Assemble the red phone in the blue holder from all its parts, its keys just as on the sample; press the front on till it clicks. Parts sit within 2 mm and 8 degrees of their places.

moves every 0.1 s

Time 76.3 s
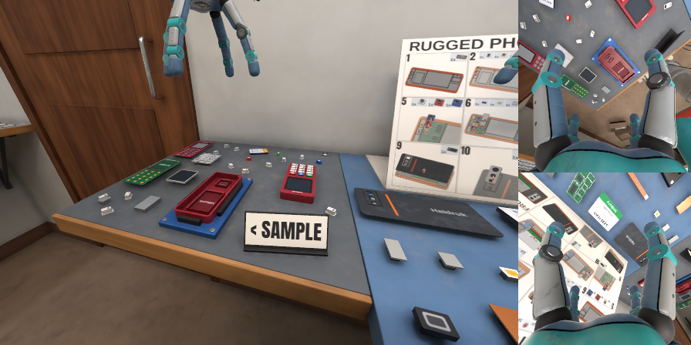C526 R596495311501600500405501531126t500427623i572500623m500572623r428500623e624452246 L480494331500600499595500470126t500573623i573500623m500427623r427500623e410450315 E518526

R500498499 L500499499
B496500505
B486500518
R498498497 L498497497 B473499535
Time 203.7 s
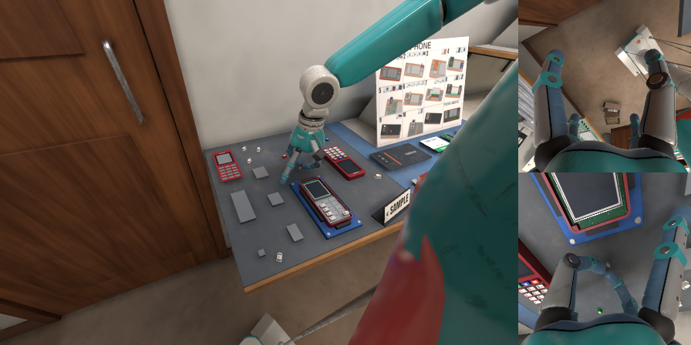C543 R529590351501600501425500566002t500493611i594500611m500509611r407500612e583490343 L396496262501600500571500571126t500573623i573500623m500427623r427500623e379460194 E455543

R503479495500490501500
R504487490500482501500
R506494484500470502500
R509497480500460502500
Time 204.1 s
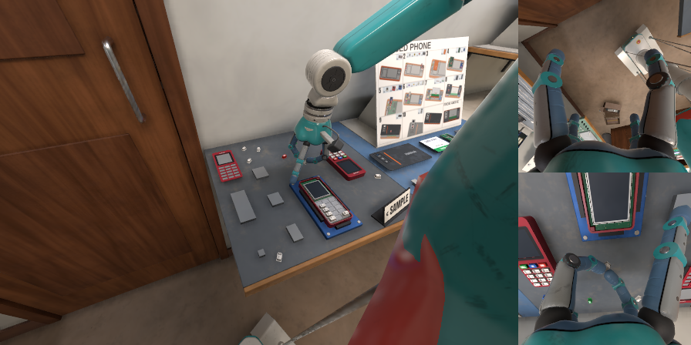C543 R530584347499600501409498542002t500493611i594500611m500509611r407500612e587485343 L396496262501600500571500571126t500573623i573500623m500427623r427500623e379460194 E455543

R510499477500454502500
R510499476499452503500
R510499475498452503500m500498499
R511499476498452502500e502493500
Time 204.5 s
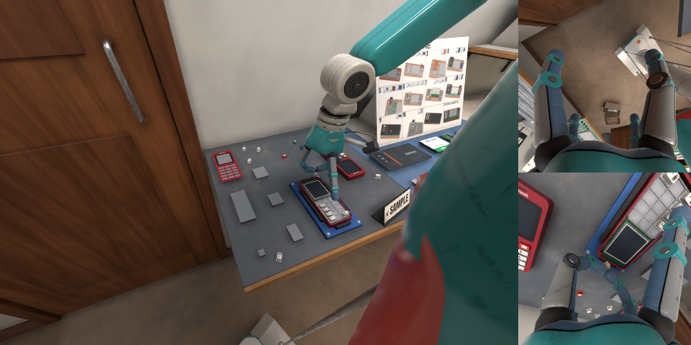C543 R534584336496600497404495472002t500493611i594500611m500509611r407500612e590482342 L396496262501600500571500571126t500573623i573500623m500427623r427500623e379460194 E455543

R510499476498452502500e499494501
R510498477498452501500e499496501
R510498477498452501500e498498501
R510499476497451500500e495499503
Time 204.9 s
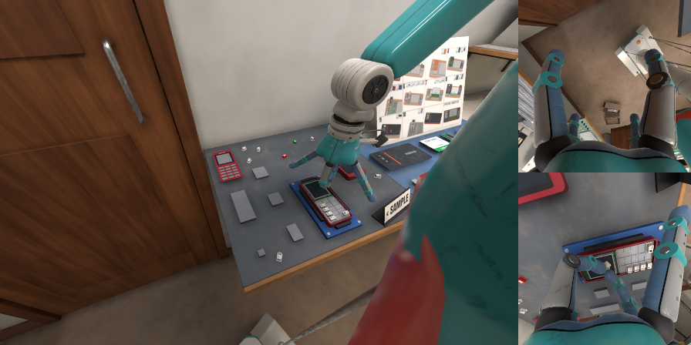C543 R539584326499600491448492415002t500493611i594500611m500509611r407500612e589480342 L396496262501600500571500571126t500573623i573500623m500427623r427500623e379460194 E455543

R509499476497451500500e493500504
R509499476497453500500
R508499479498459499500
R507499483499467499500
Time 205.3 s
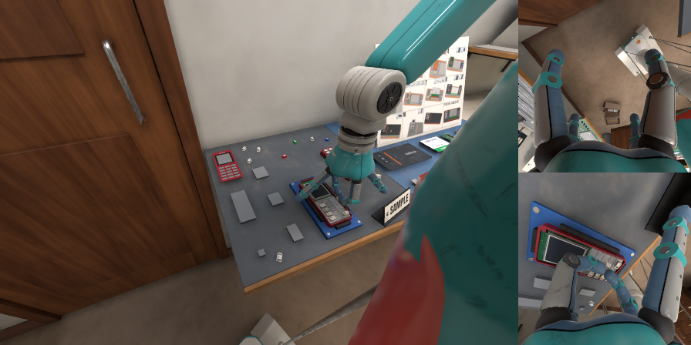C543 R543584316507599488515488402002t500493611i594500611m500509611r408500612e586481344 L396496262501600500571500571126t500573623i573500623m500427623r427500623e379460194 E455543

R504501489499479499500
R502503494499489499500
R501502498500496500500
hold
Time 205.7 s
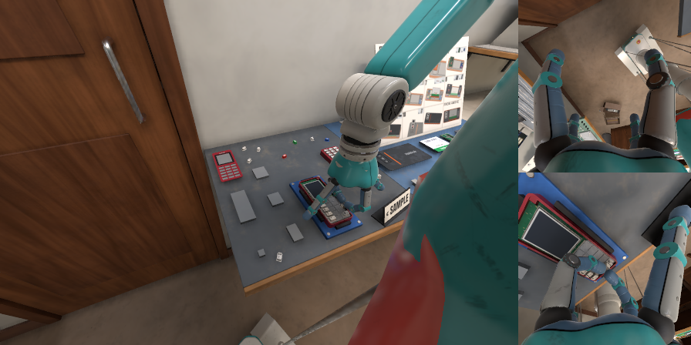C543 R544585313510599489535486407002t500493611i594500611m500509611r408500612e584483345 L396496262501600500571500571126t500573623i573500623m500427623r427500623e379460194 E455543

hold
hold
R501502500
R501505500
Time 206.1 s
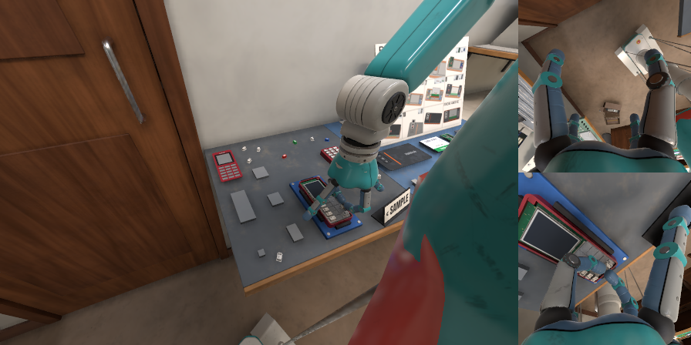C543 R544586313510599490535487407002t500493611i594500611m500509611r408500612e584483345 L396496262501600500571500571126t500573623i573500623m500427623r427500623e379460194 E455543

R501506499
R501505499
R501503499
R501502499
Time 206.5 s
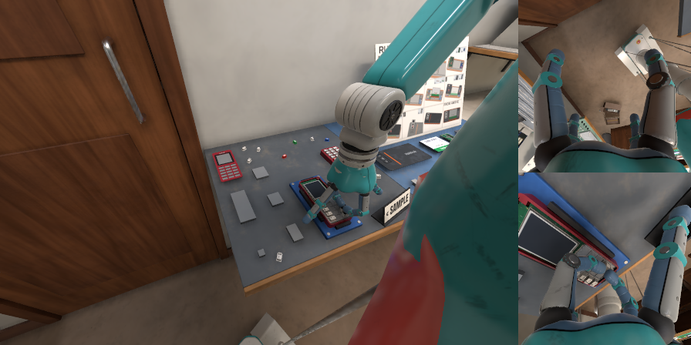C543 R544588313510599489535487407002t500493611i594500611m500509611r408500612e583485344 L396496262501600500571500571126t500573623i573500623m500427623r427500623e379460194 E455543

R499500499
R497499499
R497499500
R498499502t500501500r498500499
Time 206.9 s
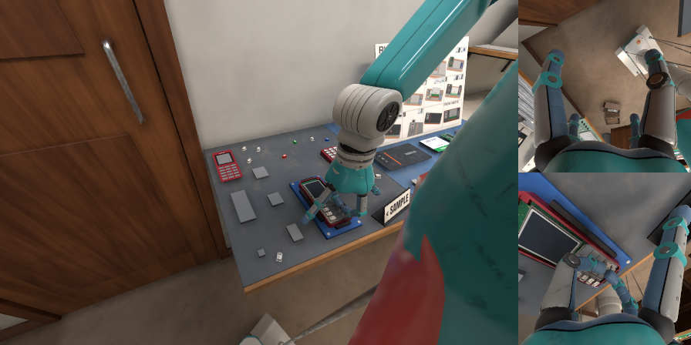C543 R543588313510599490535487407002t500493611i594500611m500509611r408500612e583486345 L396496262501600500571500571126t500573623i573500623m500427623r427500623e379460194 E455543

Rt500501500m500499500r499500500
Rt500499500m500501500
Rt500497500m500502500
Rt500496500m500503500
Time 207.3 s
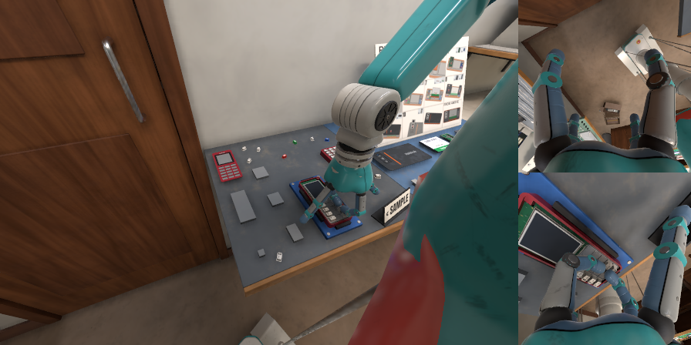C543 R543588313510599490535487407005t500491611i594500611m500510612r408500612e582486345 L396496262501600500571500571126t500573623i573500623m500427623r427500623e379460194 E455543

Ri501500499r498500499
Rr497500497
Ri502500498r497500497
Rr497500497
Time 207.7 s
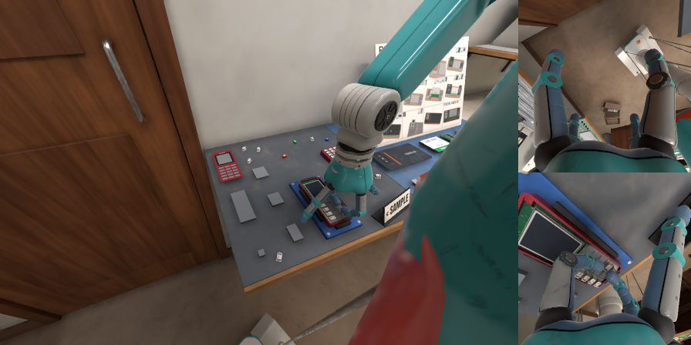C543 R543588313510599490535487407009t500489612i594500611m500512612r406500610e582486345 L396496262501600500571500571126t500573623i573500623m500427623r427500623e379460194 E455543

Ri503500497
hold
Ri503500497
Ri502500498
R501498500
R500495503500503500500
R500490510501508500500i502500498
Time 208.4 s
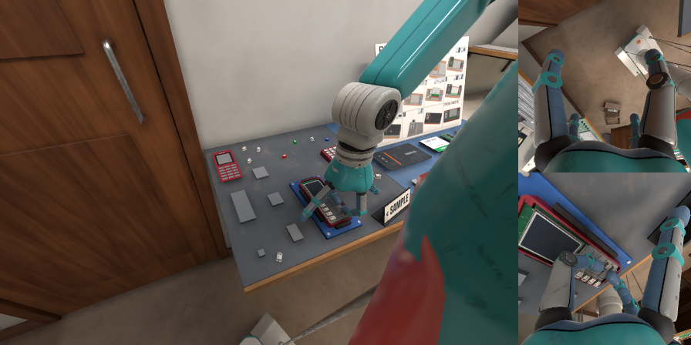C543 R543588313510599489534486407009t500489611i593500611m500512612r404500609e583485345 L396496262501600500571500571126t500573623i573500623m500427623r427500623e379460194 E455543

R499486525502519499500
R498485540504531497500t500497500m500502500
R498491552504541495500i502500498
R497496560504547495500
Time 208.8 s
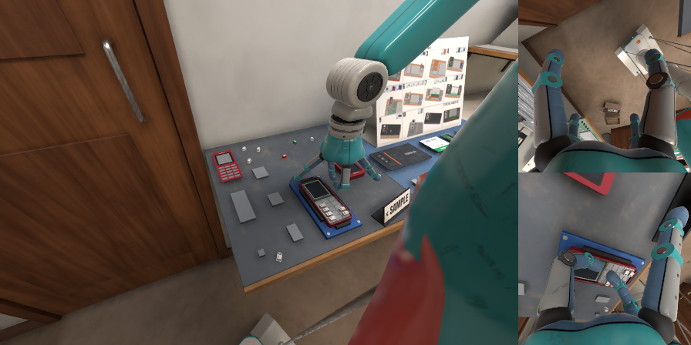C543 R542583330510599490490491401012t500487611i592500612m500513612r404500609e586478344 L396496262501600500571500571126t500573623i573500623m500427623r427500623e379460194 E455543

R496498564503550494500i502500498
R497499563502549494500i505500496
R497499556501544494500e487505505
R497499546500536495500e483506506
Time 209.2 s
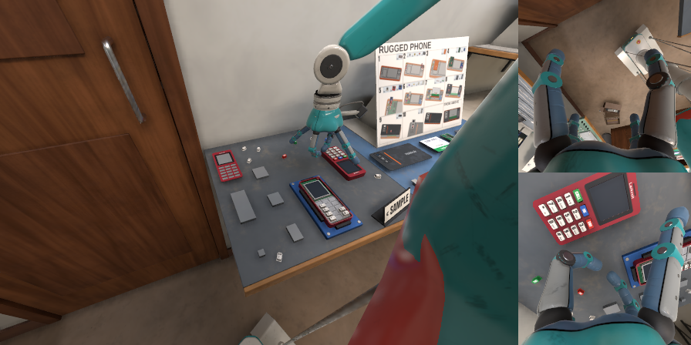C543 R541583357510599486425498433014t500486611i593500611m500514612r404500609e582478346 L396496262501600500571500571126t500573623i573500623m500427623r427500623e379460194 E455543

R498500529500523497500
R500502514500511499500
R501502504500504499500
hold
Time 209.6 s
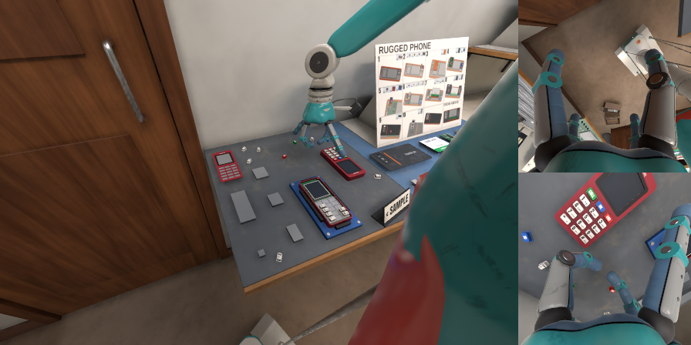C543 R540584365509598483412500453014t500486611i596500609m500514612r404500609e579481347 L396496262501600500571500571126t500573623i573500623m500427623r427500623e379460194 E455543

hold
hold
R501504500
R501509500
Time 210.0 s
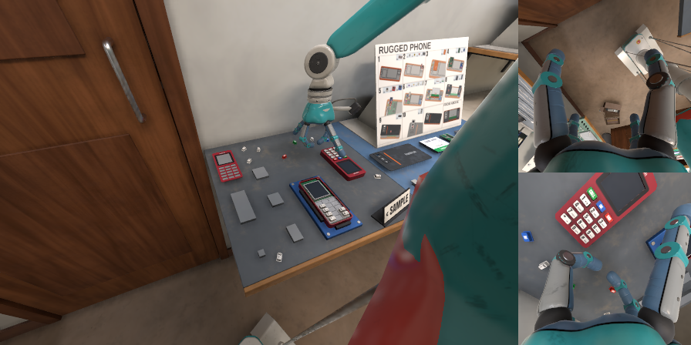C543 R540585366510598483412501452014t500486611i596500609m500514612r404500609e578481347 L396496262501600500571500571126t500573623i573500623m500427623r427500623e379460194 E455543

R500511500
R500510500
R501507499
R501504499
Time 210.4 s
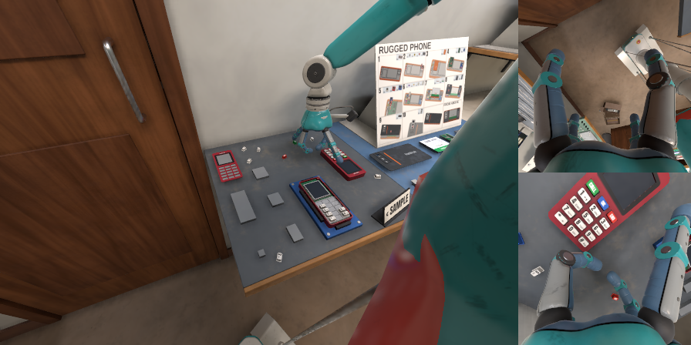C543 R540589366510598483412501452014t500486611i596500609m500514612r404500609e577485347 L396496262501600500571500571126t500573623i573500623m500427623r427500623e379460194 E455543

R501502500
R501501499
R501500496
R502499493
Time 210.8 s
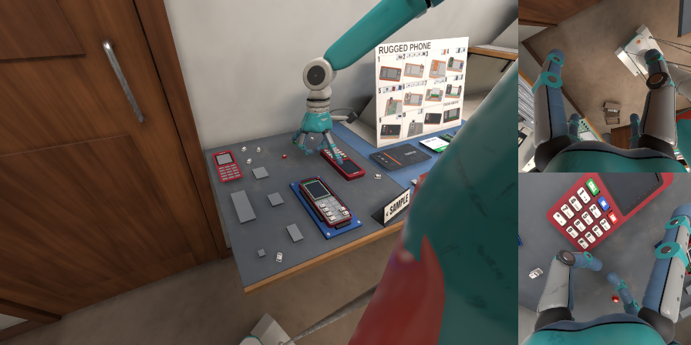C543 R540590365510598484412501452014t500486611i596500609m500514612r403500608e577485347 L396496262501600500571500571126t500573623i573500623m500427623r427500623e379460194 E455543

R503499488
R504499484r502500502
R505499483
R505499483
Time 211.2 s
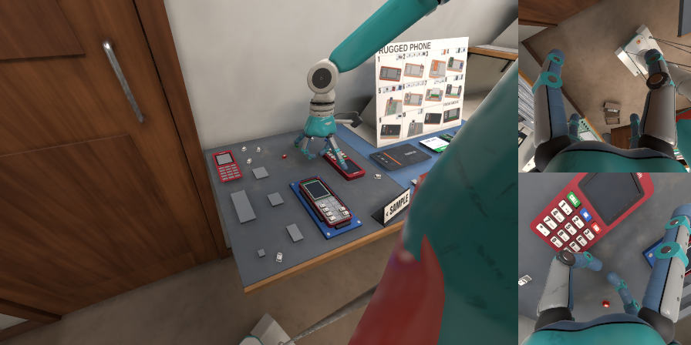C543 R542590359510598484412501452014t500486611i596500609m500514612r403500608e579484346 L396496262501600500571500571126t500573623i573500623m500427623r427500623e379460194 E455543

R504499487
R503499491r502500502
hold
R501498498
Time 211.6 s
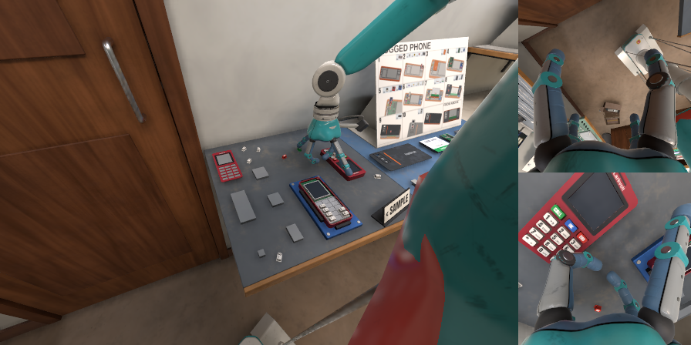C543 R543590355510598484412501452014t500486611i596500609m500514612r403500608e581483346 L396496262501600500571500571126t500573623i573500623m500427623r427500623e379460194 E455543

R500494500
R500492501500500500500t500497500m500503500r502500502
R498492503501500501500r501500501
R495493508502500501500r499500499
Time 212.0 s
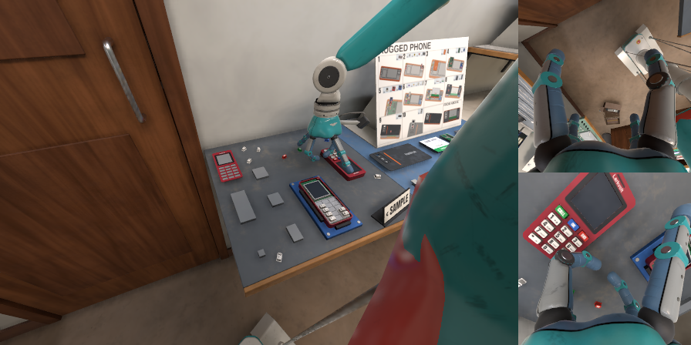C543 R542588356509598484412501452018t500484611i596500609m500515612r405500609e582481345 L396496262501600500571500571126t500573623i573500623m500427623r427500623e379460194 E455543

R488495521505500503500
R482498533508501504500
R479499538509501505500m500501499
R480499536508500505500r498500498e485505504
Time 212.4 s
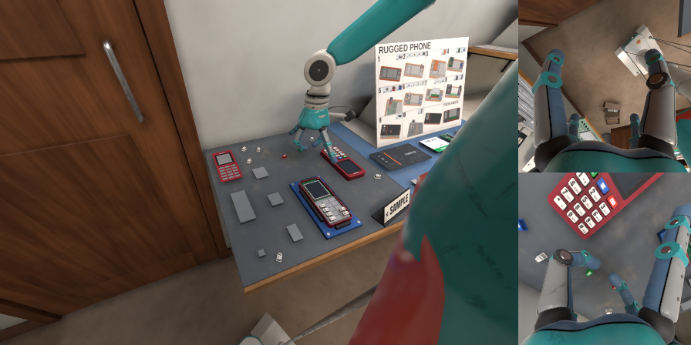C543 R535587369504600494412501453020t500483611i596500609m500516612r405500610e578483347 L396496262501600500571500571126t500573623i573500623m500427623r427500623e379460194 E455543

R486500525506500503500
R493502513504500502500
R498501505
hold
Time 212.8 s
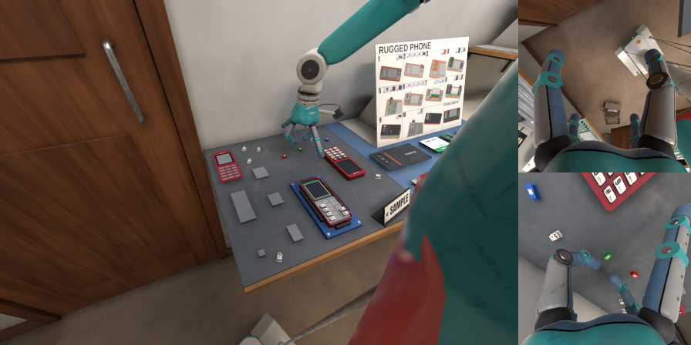C543 R531588376500600500412500453021t500483611i596500609m500517611r405500610e575485347 L396496262501600500571500571126t500573623i573500623m500427623r427500623e379460194 E455543

hold
hold
R501504497t500501500m500499500r499500499
R503509495500499500500t500501499i499500500
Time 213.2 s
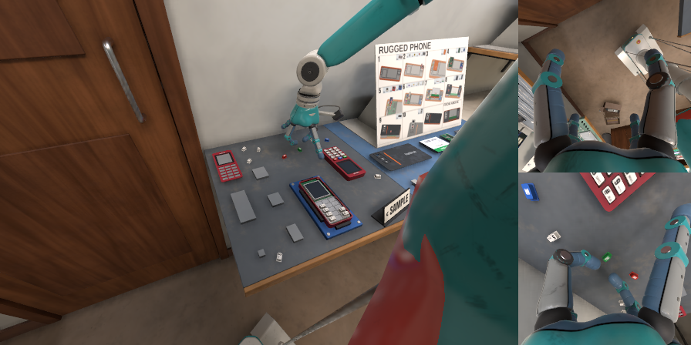C543 R531589376500600500412500453020t500484611i596500609m500517611r406500610e575485347 L396496262501600500571500571126t500573623i573500623m500427623r427500623e379460194 E455543

R503511496t500504500i501500499m500497500r498500498
R502510498500499500500t500501500i500500499m500499500r498500498
R501507498i501500499r499500499
R500503499t500500499i502500498m500499500r498500498
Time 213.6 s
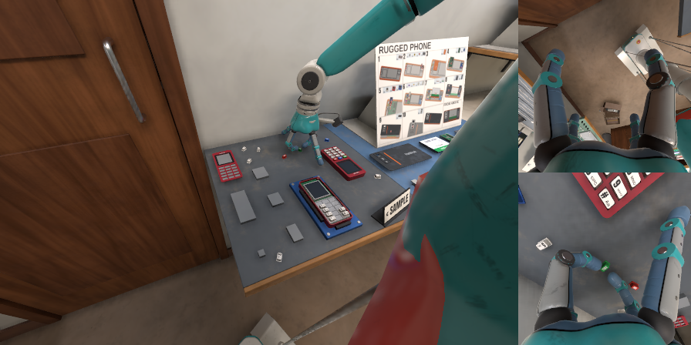C543 R532594375500600500413500452017t500485611i593500611m500515611r406500611e574488347 L396496262501600500571500571126t500573623i573500623m500427623r427500623e379460194 E455543

Ri502500498r498500499
Ri503500497r497500498
R501499499i502500498r498500498
Rt500504501i504500497m500495500
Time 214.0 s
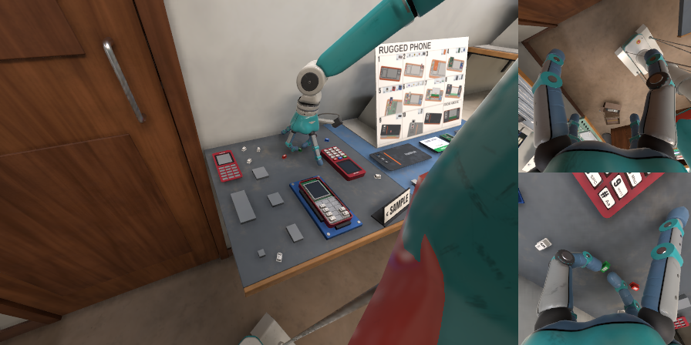C543 R532594375500600500413500452015t500486610i592500612m500514611r405500610e573489347 L396496262501600500571500571126t500573623i573500623m500427623r427500623e379460194 E455543

Rr499500499
Rt500504501m500495500
Rt500505500m500495500
Rt500505500m500495500
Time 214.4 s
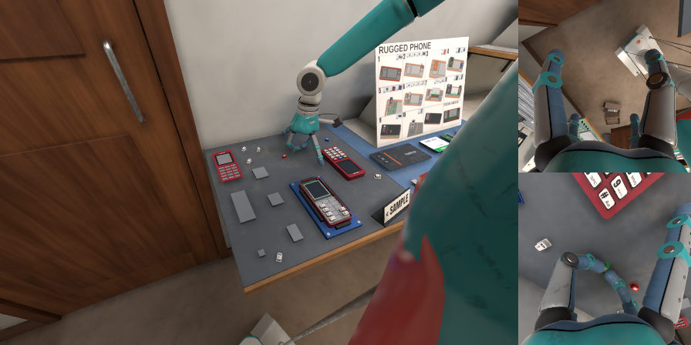C543 R532594375500600500413500452006t500490611i596500609m500509611r406500610e574489347 L396496262501600500571500571126t500573623i573500623m500427623r427500623e379460194 E455543

Rt500505500m500495500
Rt500502500m500499500
Rt500501498i499500501m500498498r499500499
R500500500i498500502
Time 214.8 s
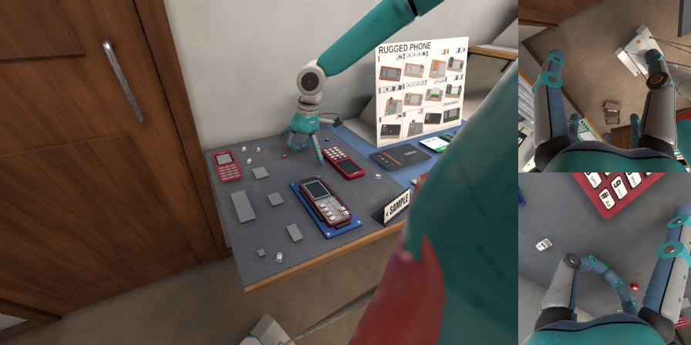C543 R532594375500600500413500452002t500493612i596500609m500508612r406500610e574488347 L396496262501600500571500571126t500573623i573500623m500427623r427500623e379460194 E455543

hold
Rt500501499i499500501r500500499
hold
R501498499
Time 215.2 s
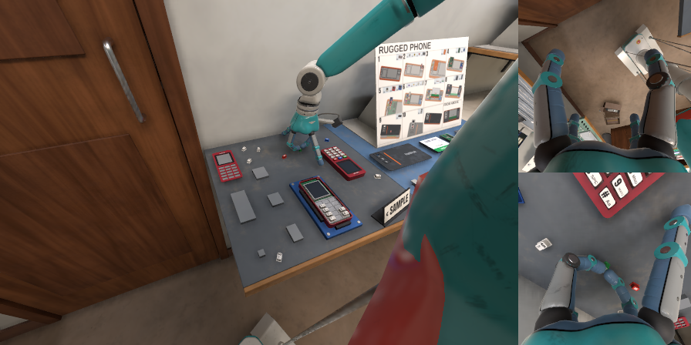C543 R532594375500600500413500452002t500492611i595500610m500508611r408500612e573489347 L396496262501600500571500571126t500573623i573500623m500427623r427500623e379460194 E455543

R501495499
R500490500
R500481499501501500500
R500475496501503500500
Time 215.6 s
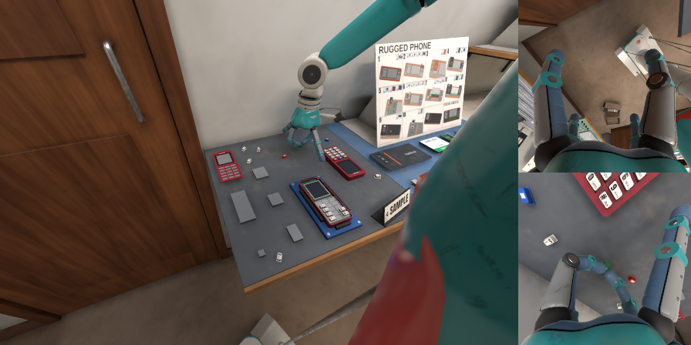C543 R532588375500600501412501453002t500492611i595500610m500508611r409500613e575486347 L396496262501600500571500571126t500573623i573500623m500427623r427500623e379460194 E455543

R501479486500511499500
R501487474500521498500
R501493464501530498500
R501497457502537497500e513504495
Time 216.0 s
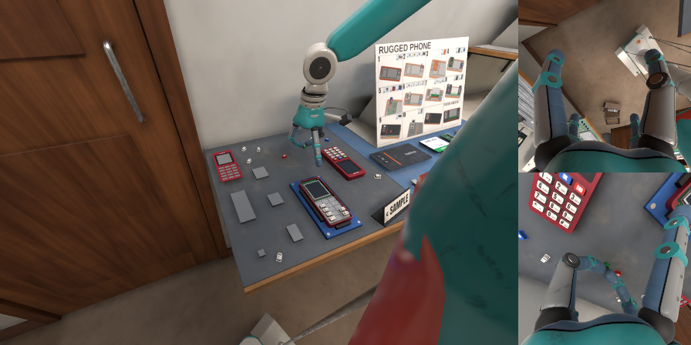C543 R532584362504600502401504487002t500492611i595500610m500508611r409500613e579480347 L396496262501600500571500571126t500573623i573500623m500427623r427500623e379460194 E455543

R501500451501542497500e516517492
R501500446501546496500e520527488
R502499443500549496500e517530487
R502498442499551496500e511525489
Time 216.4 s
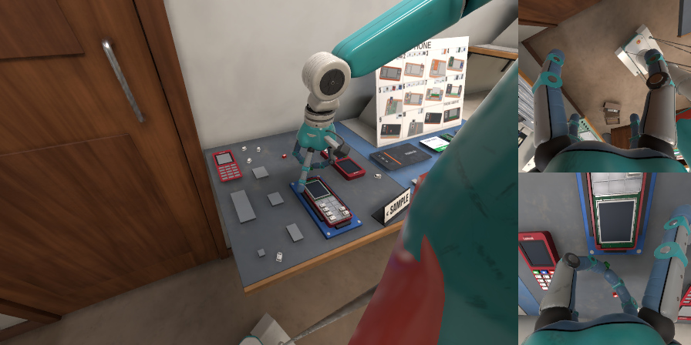C543 R532584339509600499416509554002t500492611i595500610m500508611r409500613e587490342 L396496262501600500571500571126t500573623i573500623m500427623r427500623e379460194 E455543

R501498443498550496500e505520492
R501499450498544496500
R501501462498533497500
R501502477499520499500
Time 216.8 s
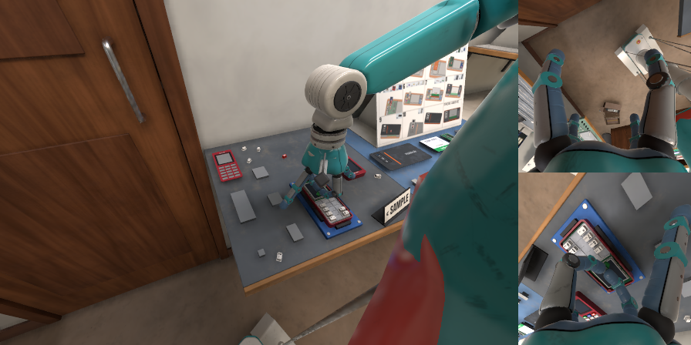C543 R532584319511599491460513591002t500492611i595500610m500508611r409500613e589498339 L396496262501600500571500571126t500573623i573500623m500427623r427500623e379460194 E455543

R501502489499510500500
hold
R500499499
hold
hold
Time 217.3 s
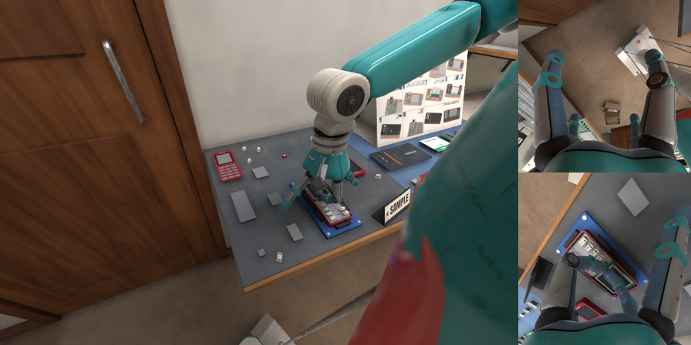C543 R532584317510599489465514593002t500492611i595500610m500508611r409500613e590499338 L396496262501600500571500571126t500573623i573500623m500427623r427500623e379460194 E455543

R501503500
R501506500
R502506499
R502505499
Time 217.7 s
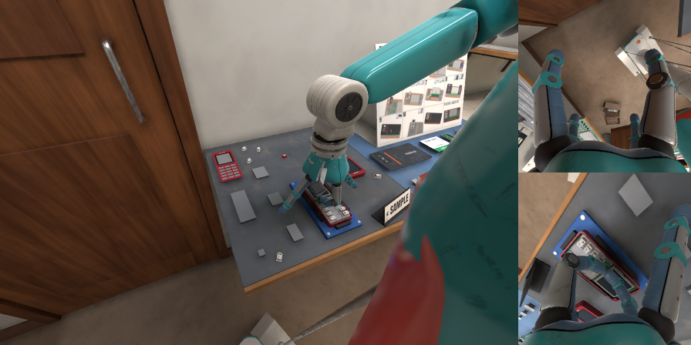C543 R533587317510599489465514593002t500492611i595500610m500508611r409500613e590500337 L396496262501600500571500571126t500573623i573500623m500427623r427500623e379460194 E455543

R501504499
hold
R499500499
R498499499
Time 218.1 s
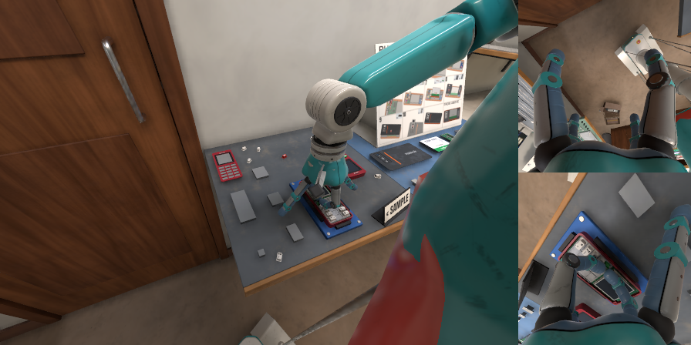C543 R533588317510599489465514593002t500492611i595500610m500508611r409500613e589501337 L396496262501600500571500571126t500573623i573500623m500427623r427500623e379460194 E455543

R498499501
R498499502t500501500m500499499r497500498
Rt500501500r499500499
Rt500499500m500501500r500500501
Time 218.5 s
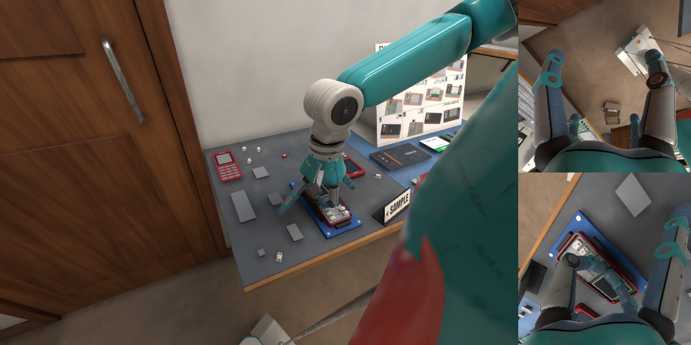C543 R532588318510599489465514593002t500492612i595500610m500508611r408500612e589502337 L396496262501600500571500571126t500573623i573500623m500427623r427500623e379460194 E455543

Rt500498499m500503500
Rt500497499m500504500
Rt500497500m500503500r499500499
Ri501500499r496500497
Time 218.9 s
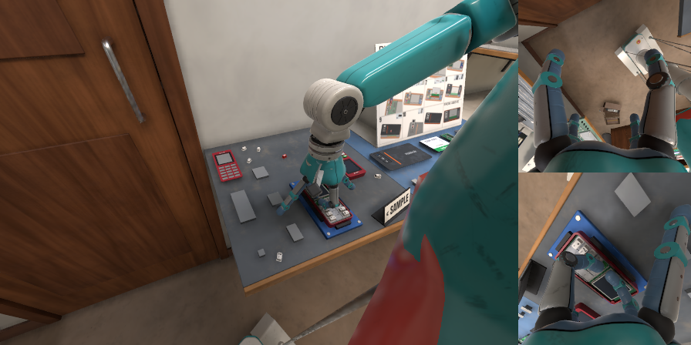C543 R532588318510599489465513593009t500489611i595500610m500511611r410500614e589502337 L396496262501600500571500571126t500573623i573500623m500427623r427500623e379460194 E455543

hold
Rr495500495
Ri502500498r497500497
Rr497500497
R500498500
R499495502501502500500
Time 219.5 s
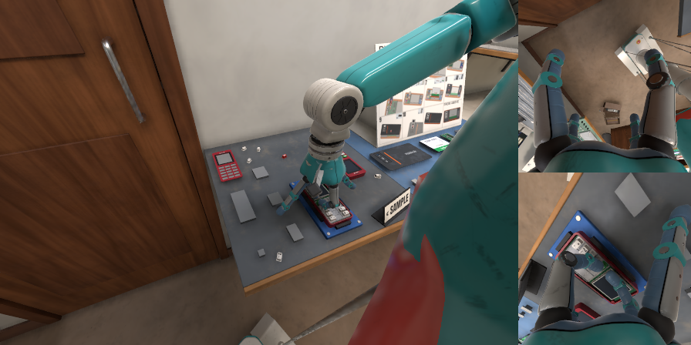C543 R532588318510599490465513593009t500489611i595500610m500511611r408500612e589502337 L396496262501600500571500571126t500573623i573500623m500427623r427500623e379460194 E455543

R497490506501506500500
R491482516501514501500
R484476528503522502500t500496500m500504500
R478479539504531502500t500495500m500505500
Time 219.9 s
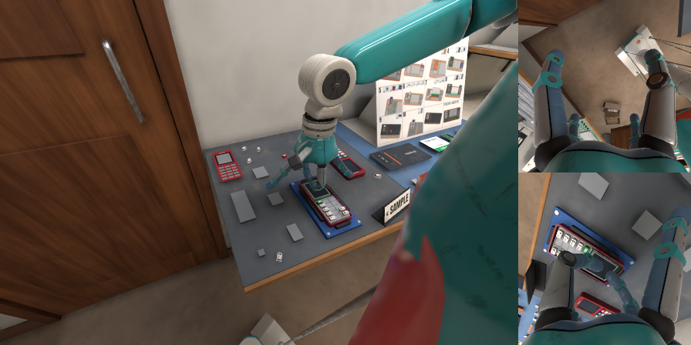C543 R526580327506599491490509599013t500487611i595500610m500513611r408500612e589498339 L396496262501600500571500571126t500573623i573500623m500427623r427500623e379460194 E455543

R473486545505537502500m500505500
R471493548505540501500
R472497547505539501500t500499500e479508506
R476498540505533500500
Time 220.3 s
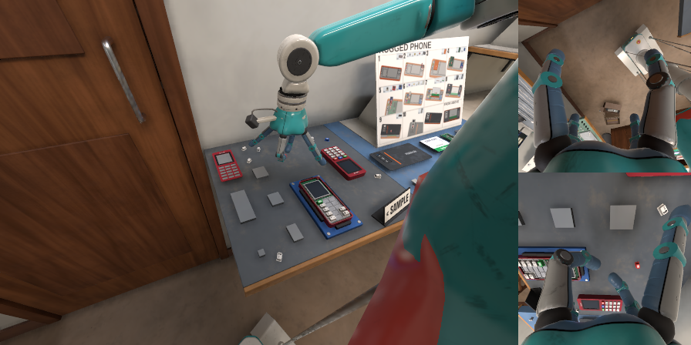C543 R514578348500600497547502588020t500484611i595500610m500517611r408500612e582499341 L396496262501600500571500571126t500573623i573500623m500427623r427500623e379460194 E455543

R481499532504526499500
R489501520503517500500
R495502509502508500500
R499501502501503500500
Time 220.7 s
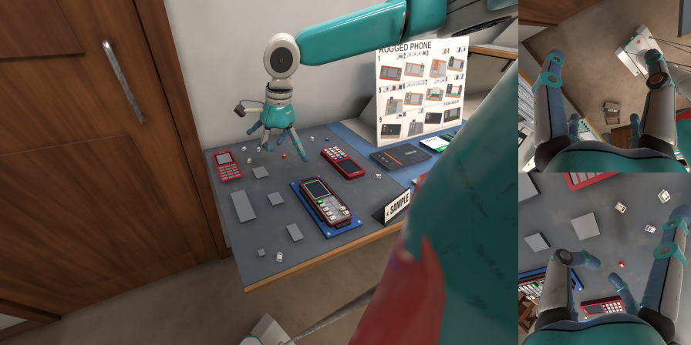C543 R509579356501600500565499576020t500483611i595500610m500517611r408500612e576502342 L396496262501600500571500571126t500573623i573500623m500427623r427500623e379460194 E455543

hold
hold
R500497500500497500500
R498495500500493500500
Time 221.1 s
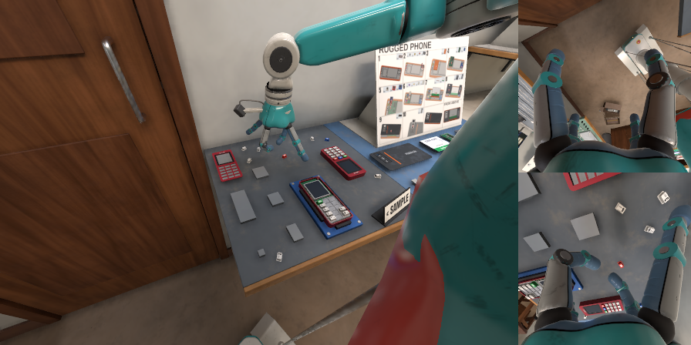C543 R509578356501600500563499577020t500483611i595500610m500517611r408500612e576502342 L396496262501600500571500571126t500573623i573500623m500427623r427500623e379460194 E455543

R495496501500483500500
R492498502500472500500
R489499504500462500500
R487498505501455500500
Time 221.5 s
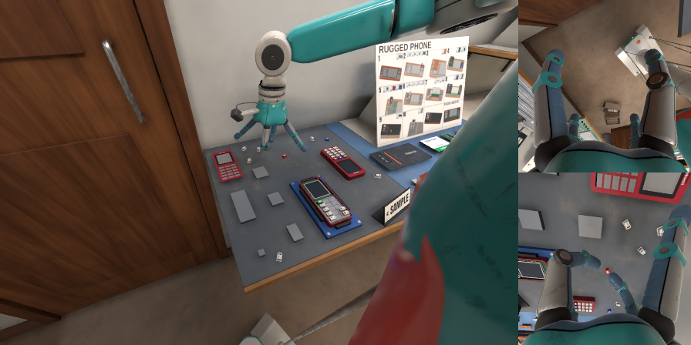C543 R505578358501600501521499598020t500483611i595500610m500517611r408500612e572502343 L396496262501600500571500571126t500573623i573500623m500427623r427500623e379460194 E455543

R486498504500452501500
R486499504500452500500e484495505
R487499505500452500500e483494505
R486499505500452500500
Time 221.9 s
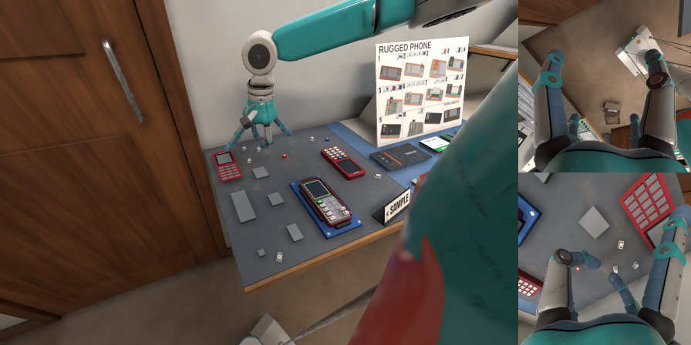C543 R499578360501600500450500587020t500483611i595500610m500517611r408500612e565500346 L396496262501600500571500571126t500573623i573500623m500427623r427500623e379460194 E455543

R486502504500452500500
R487507504500453500500
R489514504500458501500
R491521503500466501500
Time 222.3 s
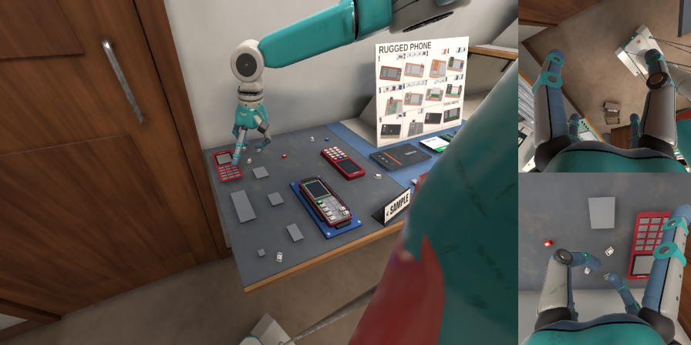C543 R494582362501600500410500543020t500483611i595500610m500517611r408500612e558501346 L396496262501600500571500571126t500573623i573500623m500427623r427500623e379460194 E455543

R494518502501479500500
R497510500501489500500
R500503500
hold
